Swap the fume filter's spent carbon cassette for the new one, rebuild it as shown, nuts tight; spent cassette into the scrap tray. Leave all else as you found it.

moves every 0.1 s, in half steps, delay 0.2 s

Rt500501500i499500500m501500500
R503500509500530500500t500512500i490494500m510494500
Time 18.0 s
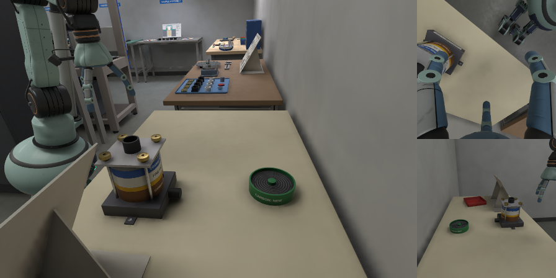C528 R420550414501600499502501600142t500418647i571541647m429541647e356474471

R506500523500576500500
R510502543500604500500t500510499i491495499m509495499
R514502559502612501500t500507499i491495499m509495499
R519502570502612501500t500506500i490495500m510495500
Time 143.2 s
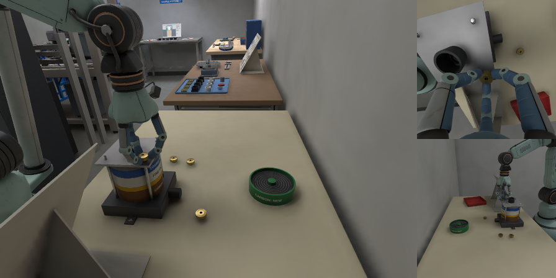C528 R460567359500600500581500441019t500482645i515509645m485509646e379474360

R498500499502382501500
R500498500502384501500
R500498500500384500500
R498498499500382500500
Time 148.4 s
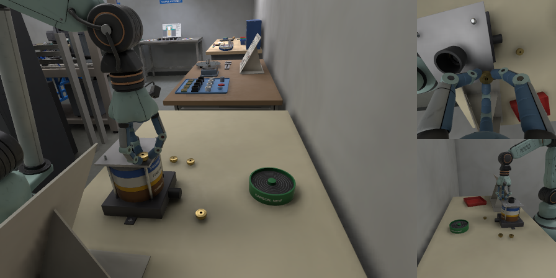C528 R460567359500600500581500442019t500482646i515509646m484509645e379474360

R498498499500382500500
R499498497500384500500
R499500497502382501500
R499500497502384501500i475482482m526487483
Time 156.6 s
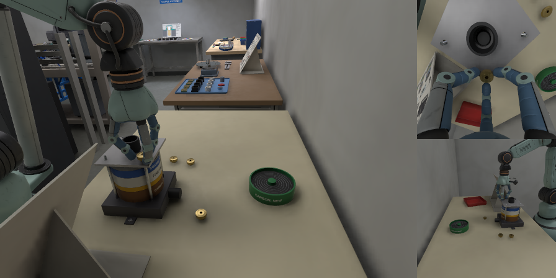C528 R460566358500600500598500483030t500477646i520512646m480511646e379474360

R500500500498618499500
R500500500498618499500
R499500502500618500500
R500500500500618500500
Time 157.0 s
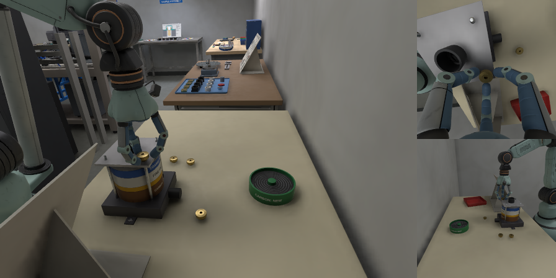C528 R460566358500600500548500412030t500477646i520512646m480511646e378474360

R500500500499618502500
R500500500499620502500
R500500500498612499500t500504500i497498500m504498500
R499502502498570499500
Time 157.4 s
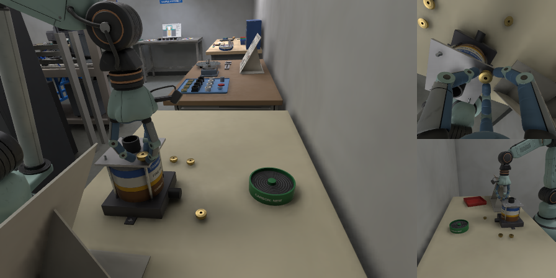C528 R460566358500600500462500408030t500477646i520512646m480511646e379474360

R499504502t500504500m504498500
R500504500500492500500t500499500i497498500m501499500
R500502500500470500500t500504498i496497498m505497497
R500500500500434500500t500511495i487492493m515491492
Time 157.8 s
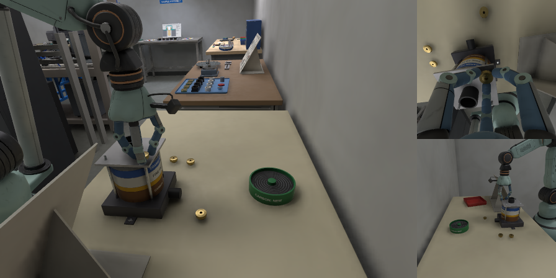C528 R460566359500600500428500431024t500480646i517510646m483510647e379474360

R500500500502402501500t500517492i481489488m521488487
R500500500502386501500i481488488m521489487
R500498500501382498500t500518491i479487486m523488485
R500498500501382498500t500520490i477485484m526487483
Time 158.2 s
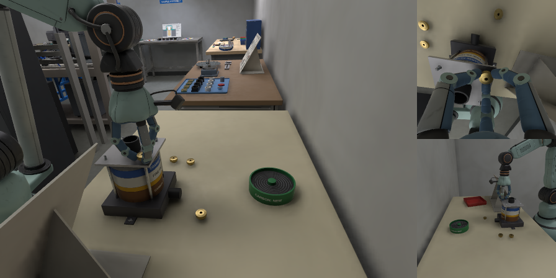C528 R460566359500600500475500403020t500482645i515509645m484508646e379474360

R500498500502386501500t500520489i476485483m527486482
R500498500502384501500t500520489
R500498500500384500500
R498498499500382500500
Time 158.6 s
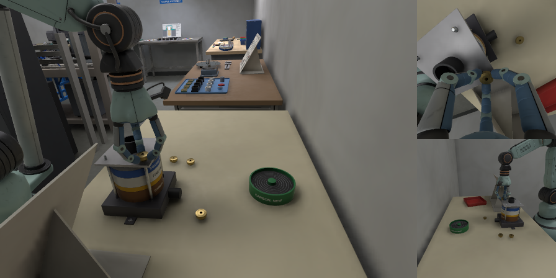C528 R460566359500600500558500418019t500482645i515509645m485508645e379474360

R498498499502382501500
R500498500502384501500
R498498499500382500500
R498498499501382498500
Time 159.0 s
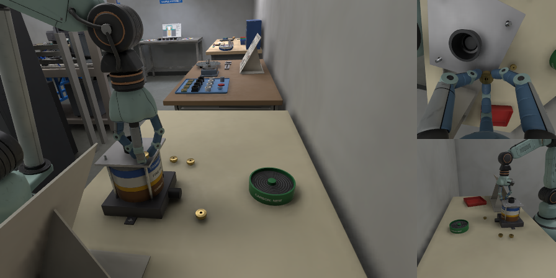C528 R460566359500600500600500491019t500482645i515509645m485508645e379474360

R498498499502384501500
R498498499500384500500
R500498500500382500500
R498498499500384500500
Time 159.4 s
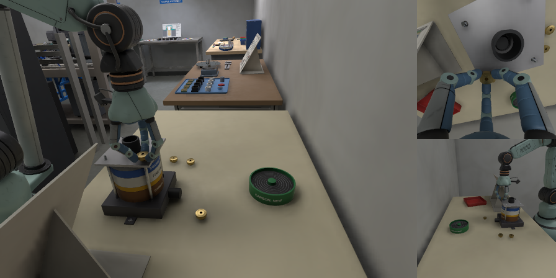C528 R460566359500600500570500571019t500483645i515509645m485508645e379474360

R498498499502384501500i476484482m527487482
R498498499502382501500
R498498499500392500500
R498498499500432500500
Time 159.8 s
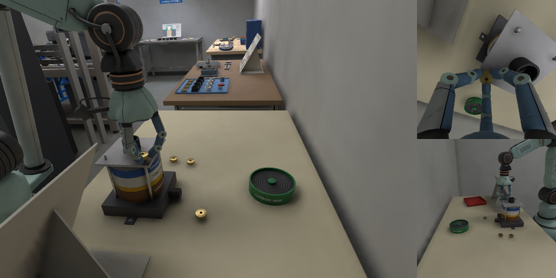C528 R460566359500600500490500600019t500483645i515509645m485509645e379474360

R498498499500476500500
R499498497500496500500
hold
hold
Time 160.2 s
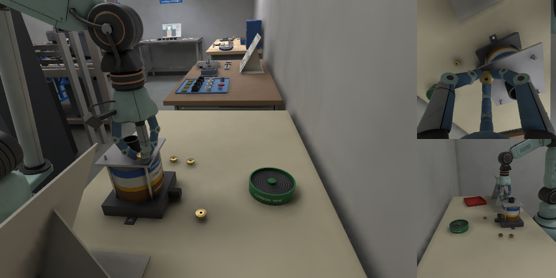C528 R460566359500600500451500587019t500483645i515509645m485509645e379474360

R501496498t500515492i481488488m521489487
R501494498500510500500t500505498i493495497m508496497
R499488497500550500500t500499500i501500500m499500500
R499484497498596499500t500497500i502501500m498501500
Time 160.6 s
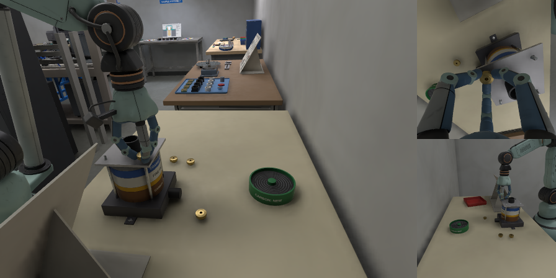C528 R460566359500600500453500588020t500482645i515509646m485509646e379474360

R501486498498616499500i501501499
R500496500500620500500t500499500
R500500500500620500500t500499500i501501500m498501500
R500502500499618502500t500498501i502501501
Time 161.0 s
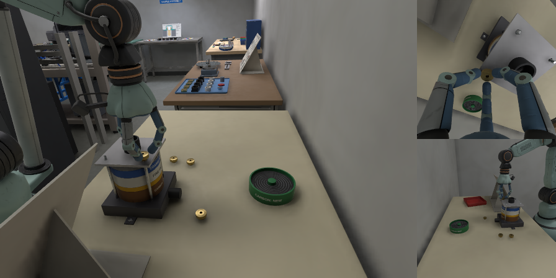C528 R460564358500600500530500596024t500480645i517510645m483510646e378474360

R500506500499620502500i502501501m497501500
R500512500500620500500t500498501i502501501
R500510500500620500500
R500504500500622500500
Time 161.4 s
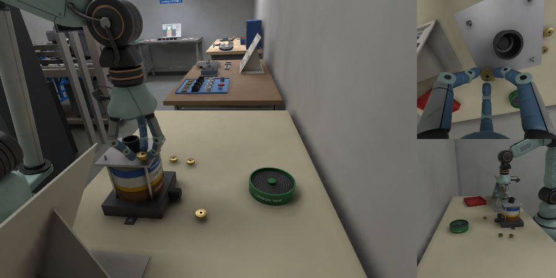C528 R460565358500600500593500538029t500478646i519511646m480511646e378474360

R500500500498618499500t500499500
R500500500498618499500
R500500500500620500500
R500500500500618500500
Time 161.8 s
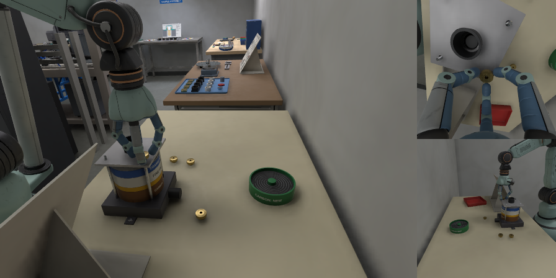C528 R460566358500600500587500451030t500477646i520512646m480512646e378474360

R500500500500620500500
R500500500500620500500
R500500500500620500500
R500500500497620501500
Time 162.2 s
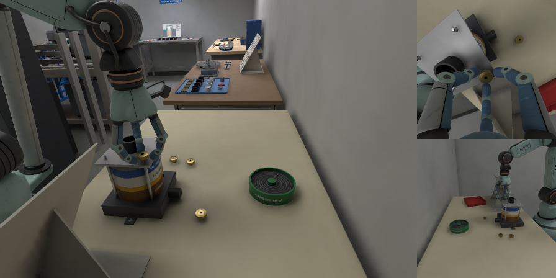C528 R460566358500600501517501401030t500477646i520512646m480512646e378474360

R500500500497618501500
R500500500500612500500t500505500i496498500m503498500
R499502502500570500500
R499504502i496497500
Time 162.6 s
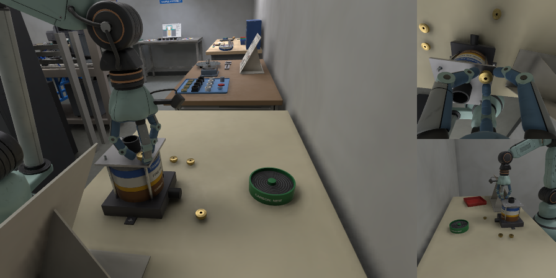C528 R460566358500600500435500424029t500478646i519511646m480511646e378474360

R499504502500492500500t500499500i497498500m503498500
R500502500500472500500t500501500i499499500m500501500
R500500500500436500500t500510496i489493494m510494495
R500500500500400500500t500519491i479487486m521488487
